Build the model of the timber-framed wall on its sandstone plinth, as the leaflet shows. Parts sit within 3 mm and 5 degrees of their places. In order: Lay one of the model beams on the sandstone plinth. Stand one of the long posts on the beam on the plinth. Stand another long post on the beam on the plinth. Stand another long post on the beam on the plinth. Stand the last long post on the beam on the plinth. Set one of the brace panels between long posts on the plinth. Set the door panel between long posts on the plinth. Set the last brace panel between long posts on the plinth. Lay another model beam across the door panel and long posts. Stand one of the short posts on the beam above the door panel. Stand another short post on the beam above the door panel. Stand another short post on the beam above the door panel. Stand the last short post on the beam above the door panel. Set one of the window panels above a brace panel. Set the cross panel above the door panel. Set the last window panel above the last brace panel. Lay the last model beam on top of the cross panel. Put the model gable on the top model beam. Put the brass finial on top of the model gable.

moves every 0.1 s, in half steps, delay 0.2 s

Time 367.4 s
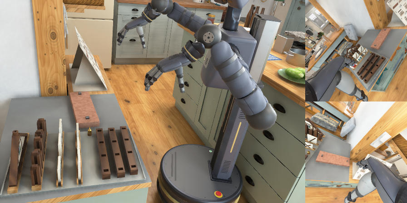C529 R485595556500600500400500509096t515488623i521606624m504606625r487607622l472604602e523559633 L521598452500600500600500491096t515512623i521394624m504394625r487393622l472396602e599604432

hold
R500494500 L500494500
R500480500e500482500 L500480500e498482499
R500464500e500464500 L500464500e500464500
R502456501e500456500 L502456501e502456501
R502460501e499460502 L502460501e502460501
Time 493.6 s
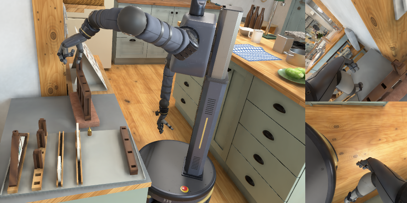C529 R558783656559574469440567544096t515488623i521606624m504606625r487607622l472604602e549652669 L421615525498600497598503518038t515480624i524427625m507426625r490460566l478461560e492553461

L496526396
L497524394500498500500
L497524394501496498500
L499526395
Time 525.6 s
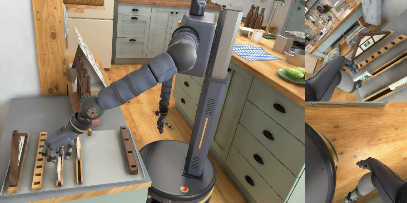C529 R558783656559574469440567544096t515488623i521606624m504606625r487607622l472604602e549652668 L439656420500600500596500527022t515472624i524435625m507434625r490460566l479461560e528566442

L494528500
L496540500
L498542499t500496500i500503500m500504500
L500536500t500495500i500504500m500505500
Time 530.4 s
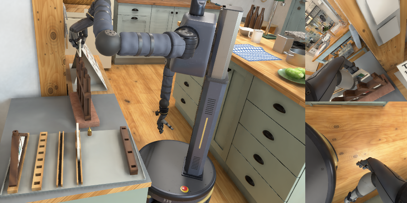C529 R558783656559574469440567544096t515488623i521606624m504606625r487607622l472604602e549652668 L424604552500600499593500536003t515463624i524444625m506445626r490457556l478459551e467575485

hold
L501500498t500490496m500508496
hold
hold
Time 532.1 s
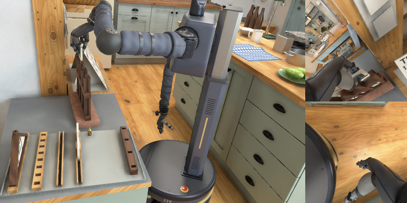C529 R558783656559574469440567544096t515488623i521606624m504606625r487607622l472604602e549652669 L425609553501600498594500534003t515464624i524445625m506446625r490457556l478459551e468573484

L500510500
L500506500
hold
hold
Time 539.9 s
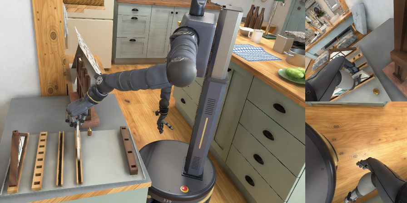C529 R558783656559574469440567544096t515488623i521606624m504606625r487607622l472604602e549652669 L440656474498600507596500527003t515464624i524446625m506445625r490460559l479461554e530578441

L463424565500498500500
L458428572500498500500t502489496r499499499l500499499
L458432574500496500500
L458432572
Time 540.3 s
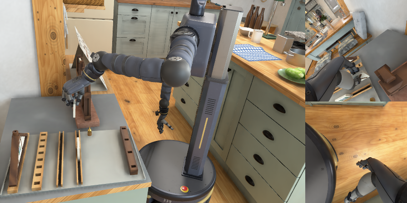C529 R558783656559574469440567544096t515488623i521606624m504606625r487607622l472604602e549652669 L433639486498600507596500529003t515464624i524446625m506445625r490459558l479460552e525579442

L458432572500496500500r500499499l500499499
L458432574e412498536
L458432574500496500500e416490543
L462432573e420482549
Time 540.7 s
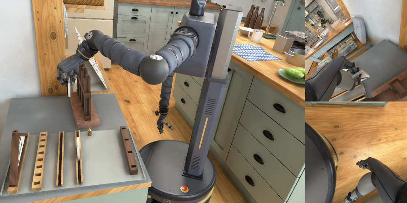C529 R558783656559574469440567544096t515488623i521606624m504606625r487607622l472604602e549652669 L425624501498600507595500531003t515464624i524446625m506445625r490458556l478458551e509581446

L480432576500496500500
L500434579
L530438575500496500500
L551448568
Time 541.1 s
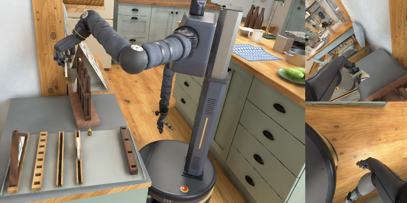C529 R558783656559574469440567544096t515488623i521606624m504606625r487607622l472604602e549652668 L418610517498600507594500534003t515464624i524446625m506445625r490458556l478458551e492578456

L558462556500498500500
L552476545500498500500
L536500530e488490515
L520520516e498494506
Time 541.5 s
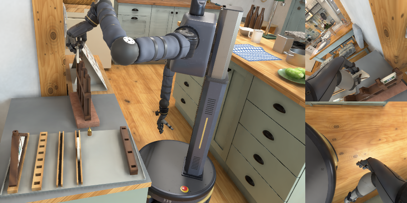C529 R558783656559574469440567544096t515488623i521606624m504606625r487607622l472604602e549652668 L428600531497600507593500536003t515464624i524446625m506445625r490458556l478458551e483574463

L509524505e499506502
L502518501e500508500
hold
hold
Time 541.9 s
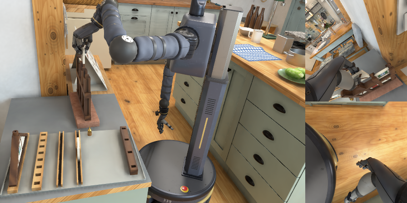C529 R558783656559574469440567544096t515488623i521606624m504606625r487607622l472604602e549652669 L432603534497600507593500536003t515464624i524446625m506445625r490458556l478458551e482573465

hold
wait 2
L500502500496498499500
L499506504493496497500
L498508506493496497500
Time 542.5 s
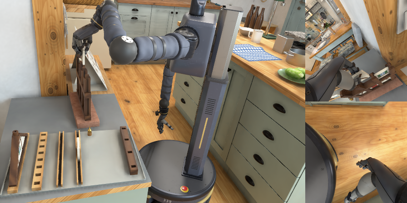C529 R558783656559574469440567544096t515488623i521606624m504606625r487607622l472604602e549652669 L432603534497600507593500536003t515464624i524446625m506445625r490458556l478458551e482574465

L499510504
L500512500
L501512498
L501510498
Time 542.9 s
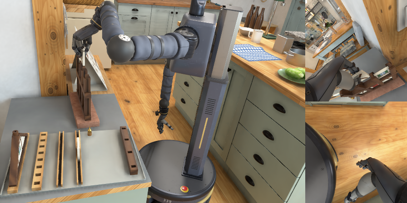C529 R558783656559574469440567544096t515488623i521606624m504606625r487607622l472604602e549652669 L432605535499600503592500538003t515464624i524446625m506445625r490458556l478458551e480573467

L500510500
L500510500
L500510500
L500510500
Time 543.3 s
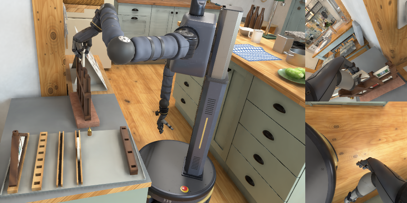C529 R558783656559574469440567544096t515488623i521606624m504606625r487607622l472604602e549652669 L432608534499600503592500538003t515464624i524446625m506445625r490458556l478458551e480574467

L500510500
L500508500
hold
hold
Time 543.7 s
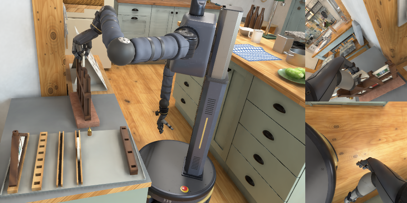C529 R558783656559574469440567544096t515488623i521606624m504606625r487607622l472604602e549652669 L432610534499600503592500538003t515464624i524446625m506445625r490458556l478458551e480575466

hold
L502514501
L502530501
L500540500
L500544500
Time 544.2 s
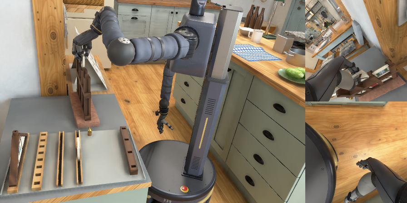C529 R558783656559574469440567544096t515488623i521606624m504606625r487607622l472604602e549652669 L432611534499600503592500538003t515464624i524446625m506445625r490458556l478458551e480576466

L500544500
L500540500
L500532500
L500524500
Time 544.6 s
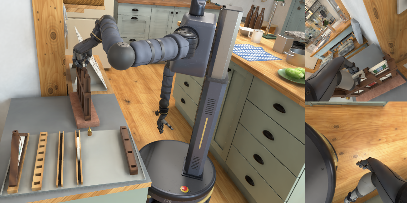C529 R558783656559574469440567544096t515488623i521606624m504606625r487607622l472604602e549652669 L432620534499600503592500538003t515464624i524446625m506445625r490458556l478458551e481580466

L500512500
hold
hold
Lt501494499i499503499m500503499
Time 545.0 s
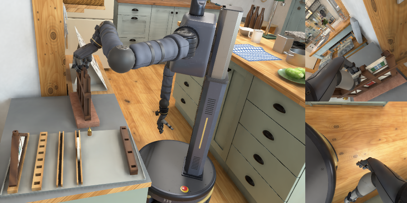C529 R558783656559574469440567544096t515488623i521606624m504606625r487607622l472604602e549652669 L432625534499600503592500538003t515464624i524446625m506445625r490458556l478458551e481582466

L500500500t500501500i500501500m500501500
Lt500501500i500498500m500498500
L500500500t500502500i500497500m500497500
Lt500503500i500496500m500496500
Lt500507500i500491500m500492500r500501502l500501501
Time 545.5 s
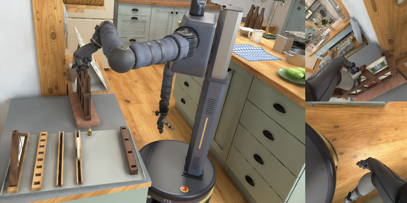C529 R558783656559574469440567544096t515488623i521606624m504606625r487607622l472604602e549652669 L432625534499600503592500538006t515466624i524445626m506444626r490458556l478458551e481582465

Lt500505500r500503503l501502505
Lr500501506l500501503
L500496500r500500504l501501505
L500480500r500501503l501501504e500486500
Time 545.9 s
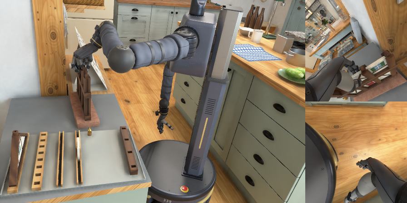C529 R558783656559574469440567544096t515488623i521606624m504606625r487607622l472604602e549652669 L432625534499600503592500538020t515471624i524437625m506436626r490459558l478459553e481582465

L500460500r500500502e500478500
L501440496r500500502l500500502
L502432488r500500502l500500502
L505446463501502498500r500500502
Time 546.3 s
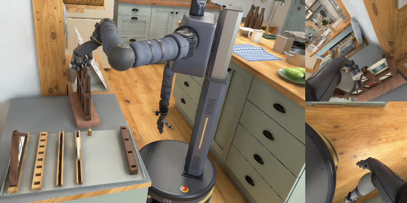C529 R558783656559574469440567544096t515488623i521606624m504606625r487607622l472604602e549652668 L432621534499600503592500538022t515472624i524435626m506435626r490461563l479461558e481579466

L511468436
L516486412498502499500
L519496398498504499500
L521504393r500500501
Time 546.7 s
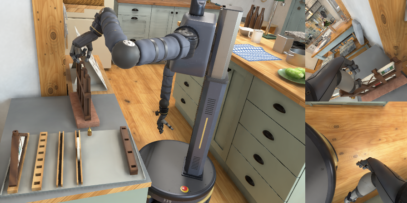C529 R558783656559574469440567544096t515488623i521606624m504606625r487607622l472604602e549652668 L433610527499600503593499537022t515472624i524435626m506435626r490460565l479461560e486576460

L519508392500504500500
L520518394498504499500
L519528396498504499500
L518540400498504499500
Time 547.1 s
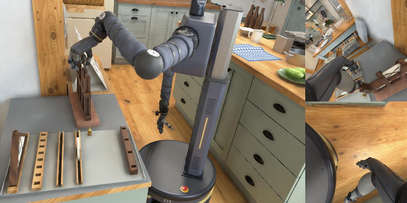C529 R558783656559574469440567544096t515488623i521606624m504606625r487607622l472604602e549652668 L437611505500600503594499535022t515472624i524435626m506435626r490460566l479461560e507578447

L517550404499504502500e595504480
L516560410499504502500e584504486
L514566416498504499500e569504492
L515572420498504499500
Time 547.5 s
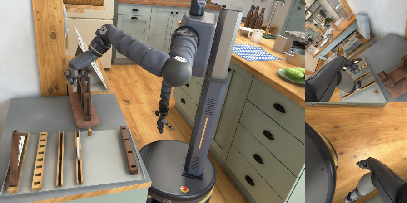C529 R558783656559574469440567544096t515488623i521606624m504606625r487607622l472604602e549652669 L441619483500600502595499532022t515472624i524435626m506435626r490460566l479461560e529579441

L515574420
L515574420500504500500
L515574420
L513572430498502499500
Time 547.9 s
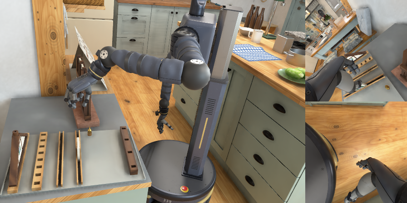C529 R558783656559574469440567544096t515488623i521606624m504606625r487607622l472604602e549652669 L444634466500600501596500529022t515472624i524435626m506435626r490460566l479461560e542578440

L510568444497502501500
L506556466e498506499
L504544484500502500500
L499530497
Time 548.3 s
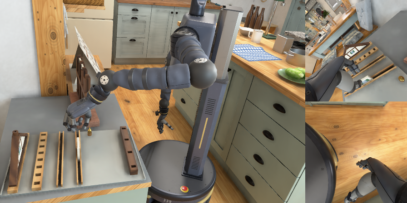C529 R558783656559574469440567544096t515488623i521606624m504606625r487607622l472604602e549652669 L447649451501600500596499527022t515472624i524435626m506435626r490460566l479461560e546577440

L500520500
hold
L502502501
L500500500
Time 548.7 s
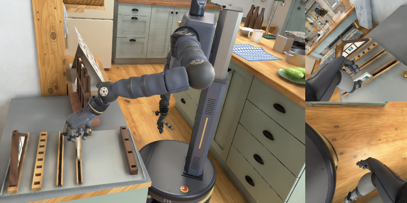C529 R558783656559574469440567544096t515488623i521606624m504606625r487607622l472604602e549652669 L447656448501600500597499526022t515472624i524435626m506435626r490460566l479461560e544578440

hold
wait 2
L500512500500498500500
L500528500499496502500
L500538500
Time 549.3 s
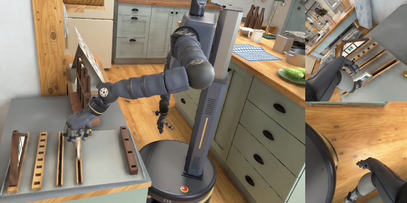C529 R558783656559574469440567544096t515488623i521606624m504606625r487607622l472604602e549652669 L447657448501600500597499526022t515472624i524435626m506435626r490460566l479461560e544578440

L500540500t500496500i500505500m500505500
L500534500t500495500i500506500m500506500
L500522500i500506500m500506500
L500510500t500496500i500506500m500506500
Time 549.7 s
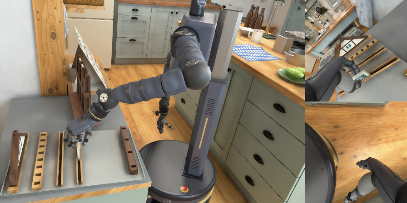C529 R558783656559574469440567544096t515488623i521606624m504606625r487607622l472604602e549652669 L447664448500600500596500528020t515471624i524436626m506436626r490460566l479461560e541579440

Lt500496500i500506500m500506500
Lt500496500i499506500m500506500
Lt500499500m500502499
L500500500t501495498i499502498m500503498r500499499l500500499
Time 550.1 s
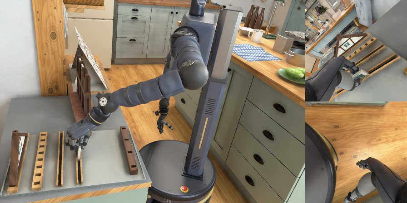C529 R558783656559574469440567544096t515488623i521606624m504606625r487607622l472604602e549652669 L447667448500600500596500528007t515466624i524444626m506444626r490460566l479461560e539579440

Lt501490496i499503497m499504497r500500497l500500497
Lt501487496i499504498l501500497
Lm500505498r500500497
L500496500t501490497m500506497r500500497l501499498
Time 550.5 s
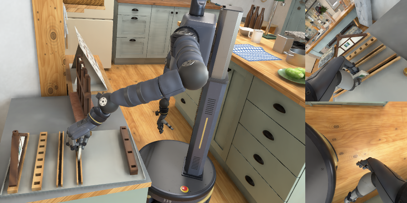C529 R558783656559574469440567544096t515488623i521606624m504606625r487607622l472604602e549652669 L447667448500600500596500528004t515465624i524446625m506445625r490460565l478461559e539579440

L500480500i499506498r500500497l501500498
L500462504r500500497l500500498
L498436516r500500497l500500498
L498418529e525500501
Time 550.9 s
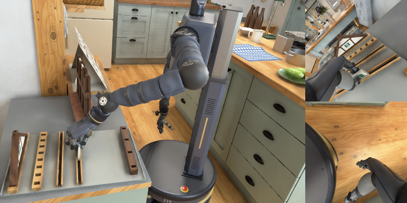C529 R558783656559574469440567544096t515488623i521606624m504606625r487607622l472604602e549652669 L447664448500600500596500528004t515464624i524445625m506445625r490460561l479460555e541578440

L495408541500498500500i499505498r500499498l500499498e521504501
L494406549501496498500e508504501
L493404553e496502499
L493404553500498500500r499499499l500499499e489504502
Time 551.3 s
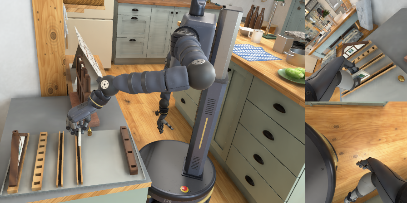C529 R558783656559574469440567544096t515488623i521606624m504606625r487607622l472604602e549652669 L447649454499600500596501528004t515464624i524446625m506445625r490460558l479460553e545578440

L493404553500498500500
L493404553500496500500
L493404553r500499499l500500499
L492406555501498498500
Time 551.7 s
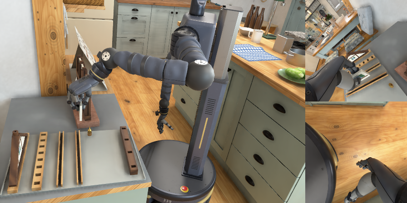C529 R558783656559574469440567544096t515488623i521606624m504606625r487607622l472604602e549652668 L445629465500600500595500531004t515464624i524446625m506445625r490459557l478459552e543579440

L492412561501498498500
L491420569501496498500
L488436583
L488454596500496500500
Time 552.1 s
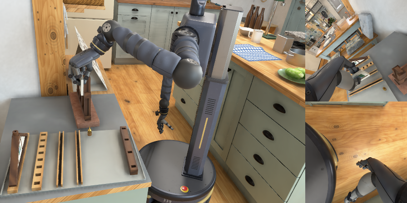C529 R558783656559574469440567544096t515488623i521606624m504606625r487607622l472604602e549652668 L444609477500600500595500533004t515464624i524446625m506445625r490458556l478459551e533579441

L487474604
L486490606500498500500
L487502598501498498500e409488543
L490510584501498498500
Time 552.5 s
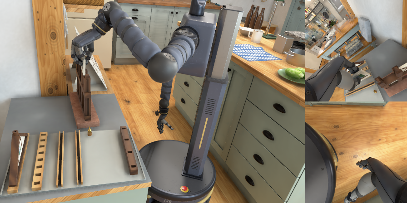C529 R558783656559574469440567544096t515488623i521606624m504606625r487607622l472604602e549652668 L441598496500600500594500535004t515464624i524446625m506445625r490458556l478459551e512577445

L494518555500498500500
L498528529
L500528511
L501520503
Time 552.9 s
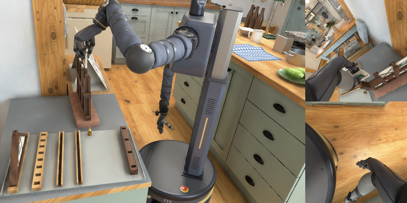C529 R558783656559574469440567544096t515488623i521606624m504606625r487607622l472604602e549652669 L439601515501600500593500537004t515464624i524446625m506445625r490458556l478459551e496576454

L500510500
hold
hold
hold
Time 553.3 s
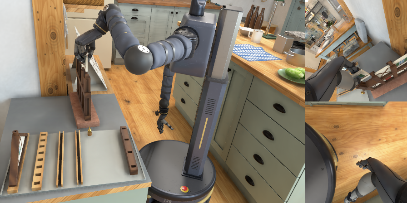C529 R558783656559574469440567544096t515488623i521606624m504606625r487607622l472604602e549652669 L439605515501600500593499537004t515464624i524446625m506445625r490458556l478459551e496576453

hold
L500500500501498498500
L499504497501496496500
L498506499499496497500
L500508500
L500510500
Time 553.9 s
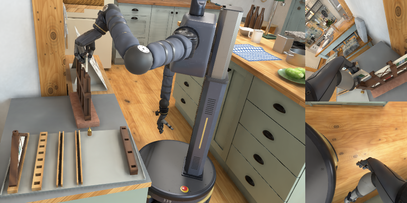C529 R558783656559574469440567544096t515488623i521606624m504606625r487607622l472604602e549652669 L439605515502600501593498538004t515464624i524446625m506445625r490458556l478459551e495577454

L501510498
L500510500
L500510500
L500510500
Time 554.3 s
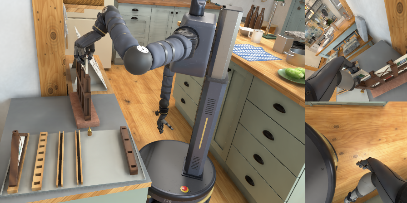C529 R558783656559574469440567544096t515488623i521606624m504606625r487607622l472604602e549652669 L439607515502600500592498539004t515464624i524446625m506445625r490458556l478459551e495577454

L500510500
L502510501
L502510501
L500508500
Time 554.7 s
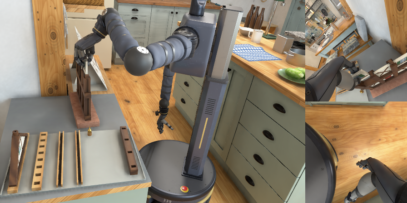C529 R558783656559574469440567544096t515488623i521606624m504606625r487607622l472604602e549652669 L439609515502600500592498539004t515464624i524446625m506445625r490458556l478459551e496578453

hold
hold
hold
L500514500
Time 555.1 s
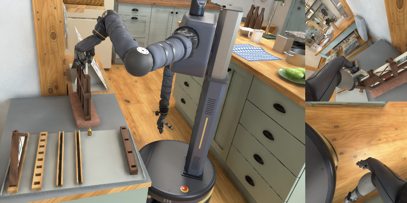C529 R558783656559574469440567544096t515488623i521606624m504606625r487607622l472604602e549652669 L439611515502600500592498539004t515464624i524446625m506445625r490458556l478459551e496578453

L500530500
L500542500
L500544500
L500544500
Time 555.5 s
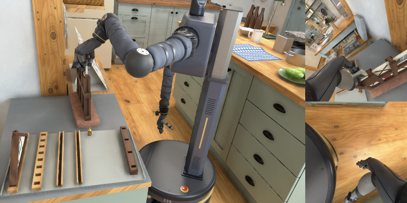C529 R558783656559574469440567544096t515488623i521606624m504606625r487607622l472604602e549652669 L439615515502600500592498539004t515464624i524446625m506445625r490458556l478459551e496579453

L502540501
L503532499
L500522500
L500512500
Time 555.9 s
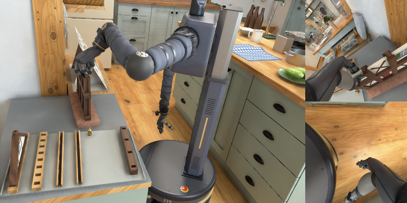C529 R558783656559574469440567544096t515488623i521606624m504606625r487607622l472604602e549652669 L439624515502600500592498539004t515464624i524446625m506445625r490458556l478459551e497581452

hold
hold
L500500500t501492498i499503499m500504498r500499500
Lt500497499i500501499m500501499
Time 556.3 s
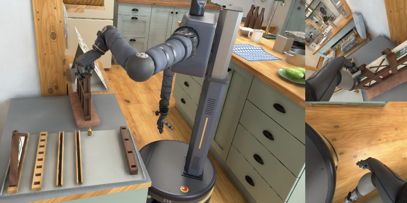C529 R558783656559574469440567544096t515488623i521606624m504606625r487607622l472604602e549652669 L439626515502600500592498539003t515464624i524446625m506445625r490458556l478459551e498582452

Lt500501500i500499500m500499500r500501500
Lt500502500i500498500m500498500r500501500
L500498500t500503500i500497500m500497500
Lt500504500i500496500m500496500
Lt500506500i500492500m500492500r500500503l500500503
L500500500t500504500i500493500r500501504l500501503
Lr500501507l501502506
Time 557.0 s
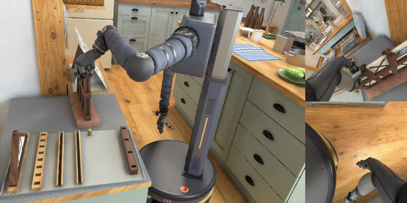C529 R558783656559574469440567544096t515488623i521606624m504606625r487607622l472604602e549652669 L439626515502600500592498539011t515468624i524442625m507441625r490458556l478459551e498582452

L500496500l501501503
L500480500r500500504l500500503
L501456498r500500502l500500502
L506432496r500500502
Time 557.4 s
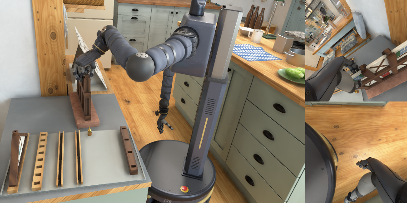C529 R558783656559574469440567544096t515488623i521606624m504606625r487607622l472604602e549652669 L439626515502600500592498539021t515472624i524435625m507435625r490459563l479460556e498582452

L512418490e508474496
L526432476500502500500l501500501
L543460458500504500500t500505500i500494500m500494500
L558500443500504500500t500506500i500493500m500493500
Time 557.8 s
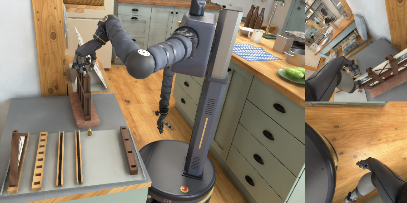C529 R558783656559574469440567544096t515488623i521606624m504606625r487607622l472604602e549652669 L440613514502600500592498539022t515472624i524435625m507435625r490459566l478460558e498579452

L564530432502506501500
L554550424500506500500l500501501
L541556417500506500500
L536558415500506500500e636500485
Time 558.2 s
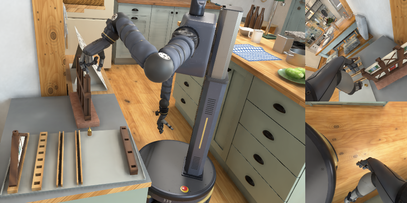C529 R558783656559574469440567544096t515488623i521606624m504606625r487607622l472604602e549652669 L451611503502600500593498536033t514477624i524429625m507428625r490459566l479460559e516578444

L541556413
L550554416502504501500
L559552422499506502500
L567550429499506502500e627492530
